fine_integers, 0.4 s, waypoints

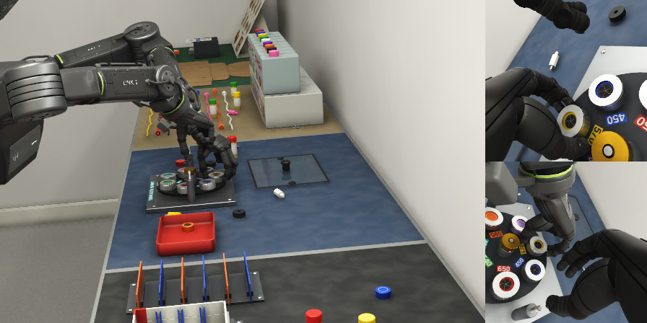R 524 -48 115, 0 0 -100, 65 76 0, 30, tips 13 18 104, 20 61 106, 6 61 105, -9 34 56, -18 33 50. L 551 42 35, 0 0 -100, -94 33 0, 40, tips 13 -13 105, 20 -65 105, 5 -66 105, -8 -34 55, -18 -33 50. Base. Camera 827 -1699 604, -12 95 -29, 99 10 -7
52396,-4801,11470,10907,29449,16,3002,1254,1812,10443,2022,6078,10573,565,6070,10524,-861,3389,5552,-1768,3301,5034,55078,4208,3519,18140,-25609,-23,3998,1306,-1302,10479,1993,-6535,10530,521,-6586,10535,-798,-3411,5532,-1820,-3293,5045,0,0,0

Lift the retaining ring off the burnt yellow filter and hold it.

52455,-4807,11423,10908,29449,16,2995,1184,1778,10447,2018,6073,10575,568,6071,10525,-866,3391,5571,-1801,3311,4951,55103,4224,3469,18143,-25614,-30,2612,1255,-2057,10485,1993,-5772,10532,519,-5818,10535,-798,-3411,5537,-1790,-3261,4975,-4,12,5
